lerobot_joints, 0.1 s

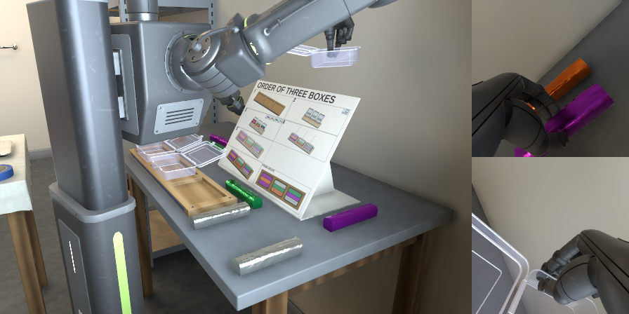R joints 145 57 -120 116 99 -65 42, 480 -201 354, 0 0 -100, 96 27 0, 0, tips 12 32 104, 20 40 105, 4 42 105, -9 36 47, -19 35 42. L joints 85 48 -105 105 48 -49 60, 556 162 52, 0 0 -100, -96 26 0, 23, tips 13 -20 104, 20 -56 105, 5 -56 105, -8 -34 54, -17 -33 49. Torso joints 688. Base. Camera -368 -714 391, 66 68 -32, 72 -70 -1
{"right_j1.pos": 144.8, "right_j2.pos": 56.8, "right_j3.pos": -120.1, "right_j4.pos": 115.9, "right_j5.pos": 98.7, "right_j6.pos": -65.3, "right_j7.pos": 41.5, "right_grip.pos": 0, "right_thumb_x.pos": 11.9, "right_thumb_y.pos": 32.4, "right_thumb_z.pos": 103.7, "right_index_x.pos": 19.6, "right_index_y.pos": 40.4, "right_index_z.pos": 104.9, "right_middle_x.pos": 4.4, "right_middle_y.pos": 42.3, "right_middle_z.pos": 105.0, "right_ring_x.pos": -8.8, "right_ring_y.pos": 36.2, "right_ring_z.pos": 46.8, "right_little_x.pos": -18.5, "right_little_y.pos": 35.5, "right_little_z.pos": 42.3, "left_j1.pos": 84.6, "left_j2.pos": 48.5, "left_j3.pos": -104.6, "left_j4.pos": 105.1, "left_j5.pos": 48.3, "left_j6.pos": -49.0, "left_j7.pos": 59.9, "left_grip.pos": 28, "left_thumb_x.pos": 12.9, "left_thumb_y.pos": -20.2, "left_thumb_z.pos": 104.2, "left_index_x.pos": 19.7, "left_index_y.pos": -55.8, "left_index_z.pos": 105.1, "left_middle_x.pos": 5.0, "left_middle_y.pos": -55.6, "left_middle_z.pos": 105.0, "left_ring_x.pos": -8.2, "left_ring_y.pos": -33.8, "left_ring_z.pos": 53.7, "left_little_x.pos": -17.5, "left_little_y.pos": -32.8, "left_little_z.pos": 48.8, "t1.pos": 687.5, "forward.pos": 0.0, "left.pos": 0.0, "turn_left.pos": 0.0}

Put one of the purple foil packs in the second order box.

{"right_j1.pos": 145.0, "right_j2.pos": 56.6, "right_j3.pos": -119.9, "right_j4.pos": 115.6, "right_j5.pos": 99.1, "right_j6.pos": -65.6, "right_j7.pos": 41.3, "right_grip.pos": 0, "right_thumb_x.pos": 16.2, "right_thumb_y.pos": 59.4, "right_thumb_z.pos": 89.7, "right_index_x.pos": 14.5, "right_index_y.pos": 24.5, "right_index_z.pos": 96.0, "right_middle_x.pos": 4.1, "right_middle_y.pos": 29.5, "right_middle_z.pos": 97.2, "right_ring_x.pos": -8.9, "right_ring_y.pos": 36.4, "right_ring_z.pos": 46.8, "right_little_x.pos": -18.2, "right_little_y.pos": 35.5, "right_little_z.pos": 42.2, "left_j1.pos": 90.2, "left_j2.pos": 53.7, "left_j3.pos": -103.4, "left_j4.pos": 113.7, "left_j5.pos": 50.7, "left_j6.pos": -57.4, "left_j7.pos": 63.0, "left_grip.pos": 10, "left_thumb_x.pos": 14.3, "left_thumb_y.pos": -34.7, "left_thumb_z.pos": 100.7, "left_index_x.pos": 18.7, "left_index_y.pos": -47.8, "left_index_z.pos": 103.1, "left_middle_x.pos": 5.0, "left_middle_y.pos": -47.6, "left_middle_z.pos": 102.0, "left_ring_x.pos": -8.2, "left_ring_y.pos": -33.8, "left_ring_z.pos": 51.7, "left_little_x.pos": -17.5, "left_little_y.pos": -32.9, "left_little_z.pos": 46.8, "t1.pos": 685.1, "forward.pos": 0.0, "left.pos": 0.0, "turn_left.pos": 0.0}
